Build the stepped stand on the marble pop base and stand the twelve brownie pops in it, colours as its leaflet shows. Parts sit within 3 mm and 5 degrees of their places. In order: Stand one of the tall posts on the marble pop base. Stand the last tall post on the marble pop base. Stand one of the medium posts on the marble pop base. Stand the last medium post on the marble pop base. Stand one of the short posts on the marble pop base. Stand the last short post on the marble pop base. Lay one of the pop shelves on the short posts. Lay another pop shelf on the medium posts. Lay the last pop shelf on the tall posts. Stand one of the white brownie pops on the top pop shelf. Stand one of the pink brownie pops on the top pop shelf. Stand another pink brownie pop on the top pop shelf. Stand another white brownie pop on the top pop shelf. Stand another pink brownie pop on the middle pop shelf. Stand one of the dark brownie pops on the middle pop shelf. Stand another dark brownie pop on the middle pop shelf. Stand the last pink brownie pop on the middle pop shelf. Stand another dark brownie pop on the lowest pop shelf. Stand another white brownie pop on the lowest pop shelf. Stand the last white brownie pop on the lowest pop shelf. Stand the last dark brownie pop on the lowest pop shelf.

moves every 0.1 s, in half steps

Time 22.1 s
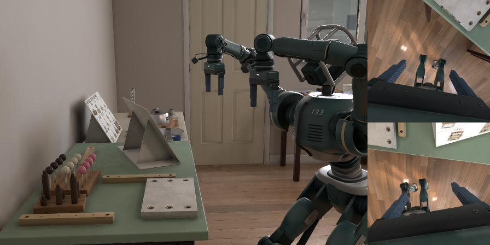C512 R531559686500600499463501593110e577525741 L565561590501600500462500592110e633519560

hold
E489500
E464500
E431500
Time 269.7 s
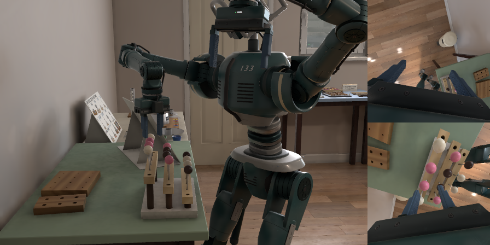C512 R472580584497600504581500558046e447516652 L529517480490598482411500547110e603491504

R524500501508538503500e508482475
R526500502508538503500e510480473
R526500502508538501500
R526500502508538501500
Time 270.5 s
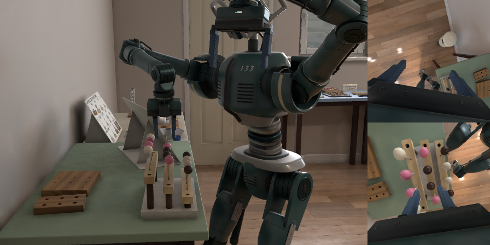C512 R483583585499599516600500503046e449513642 L529517480490598482411500547110e603492504

R510544501502512500500
R504532501502504500500
hold
hold
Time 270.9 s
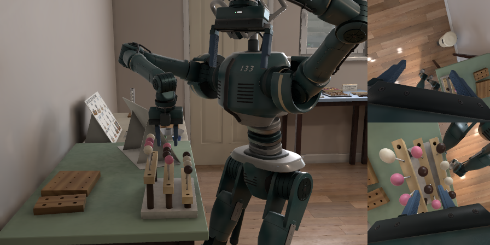C512 R484589585501598518600500497046e449515639 L529517480490598482412500547110e603492504

hold
R500522498
R503542496
R505554497
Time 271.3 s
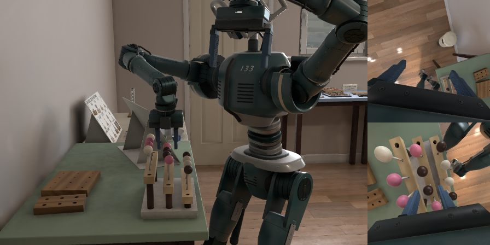C512 R484591585501598518600500497046e449518638 L529517480490598482412500547110e603492504

R502548498e500516486
R504530501e501508490
R504510499
R508500499
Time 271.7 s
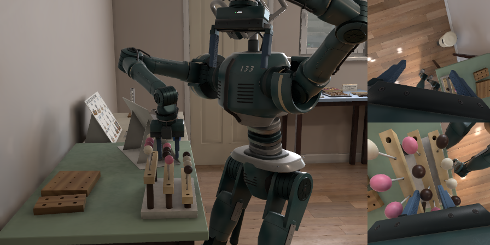C512 R485599585501598518600500497046e449520636 L529517480490598482411500547110e603492504

R508500501
R506500501
R506500501
R506500499
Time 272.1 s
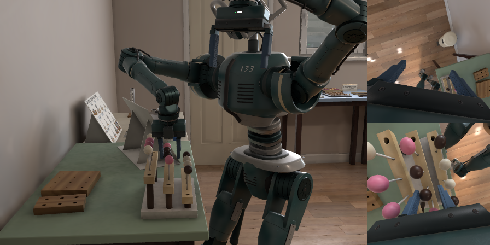C512 R486599585501598517600500497046e449520636 L529517480490598482411500547110e603492504

R506500499
R504500501
hold
hold
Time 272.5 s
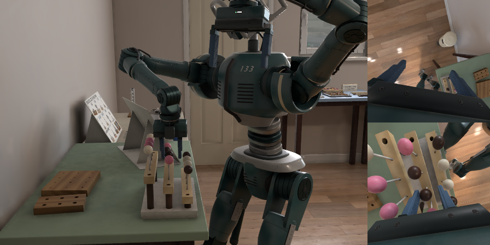C512 R488599585501598518600500497046e449520635 L529517480490598482411500547110e603492504

hold
R498500500
R494500501
R490500511500502500500
R489500523
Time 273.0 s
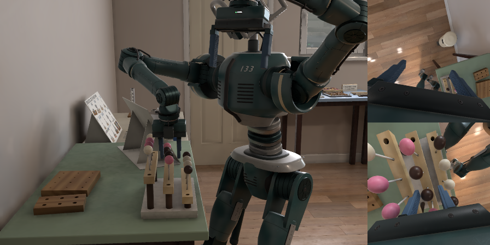C512 R487599585501598518600500497046e449520636 L529517480490598482412500547110e603492504

R488498539
R489498549500502500500
R493500551
R497500546
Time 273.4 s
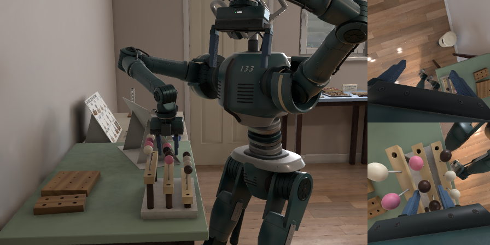C512 R484599595501599517600500496046e446520646 L529517480490598482412500547110e603492504

R500500528
hold
hold
hold
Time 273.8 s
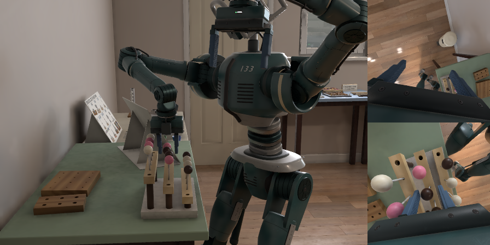C512 R484599598501598517600500496046e446520649 L529517480490598482411500547110e603492504

R502500500500502502500
R506500501
R508500499
R508500499
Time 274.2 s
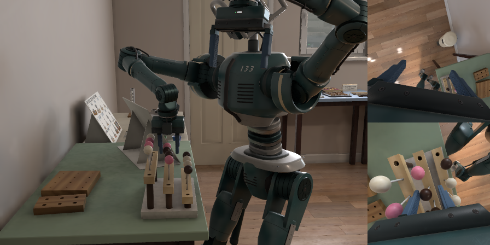C512 R485599598500599517600501495046e446520648 L529517480490598482411500547110e603492504

R508500501
R506500501
R506500499
R506500499
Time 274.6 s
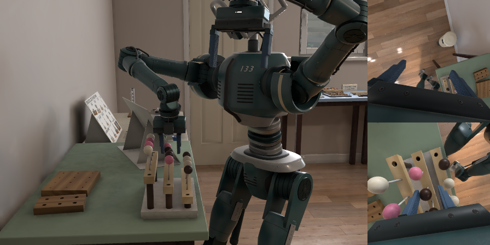C512 R487599598500599517600501495046e446519647 L529517480490598482412500547110e603492504

R504500501
hold
R498500502
R494500501
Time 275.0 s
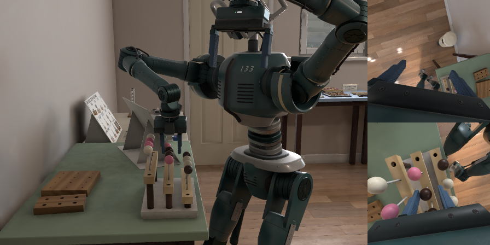C512 R487599598500598517600500495046e446520647 L529517480490598482412500547110e603492504

R491500509500498500500
R489500521500496500500
R488500539500492500500
R489500549500490500500e499492548
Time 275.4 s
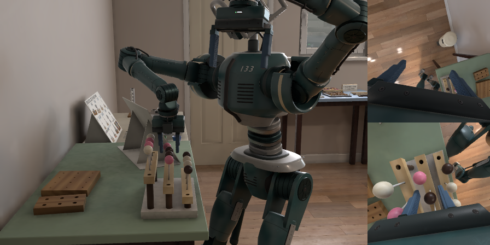C512 R485599603500598517600500498046e446520653 L529517480490598482412500547110e603492504

R493500549500492500500e499494552
R496500544500492500500e499502546
R498500528e503502525
hold
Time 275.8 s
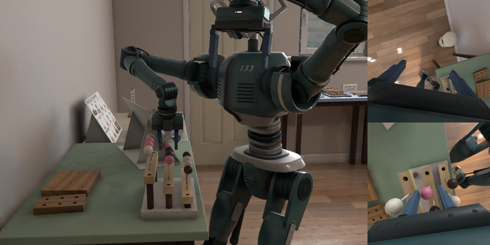C512 R484599611499599517600500503046e446519661 L529517480490598482412500547110e603492504

hold
hold
R504500501
R506500501
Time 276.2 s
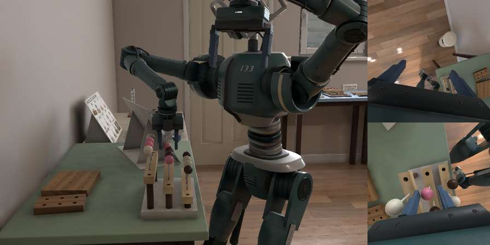C512 R484599612499599517600500503046e446519661 L529517480490598482411500547110e603492504

R508500499
R508500499
R508500499
R506500501
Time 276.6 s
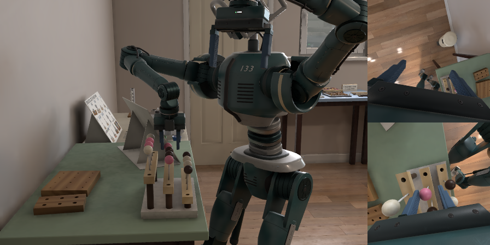C512 R486599611499599517600500503046e446519660 L529517480490598482411500547110e603492504

R506500501
R506500501
hold
hold
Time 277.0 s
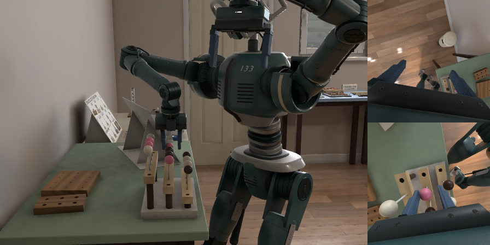C512 R487599612499599517600500503046e446519660 L529517480490598482412500547110e603492504

R498500500
R493500503
R492500527
R489498551
